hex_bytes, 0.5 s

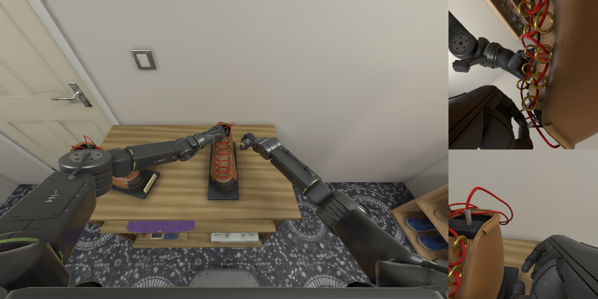R 79 596 529, -59 78 19, 22 -7 97, 6, tips 15 26 90, 15 53 92, 5 36 63, -9 33 56, -18 33 50. L -20 502 546, 24 6 97, -97 1 24, 0, tips 14 -35 90, 16 -41 91, 6 -38 53, -9 -36 47, -18 -35 43. Base. Head 0 50. Camera 718, 0 77 64, 100 0 0

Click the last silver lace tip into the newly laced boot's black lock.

7FE80B806800800800EBC8008008008008008008008008008008008008008008007AC8017FB7FF7FB80BFFF7D98DF87E7CC71788A80180983980281083F800807822800800800800800
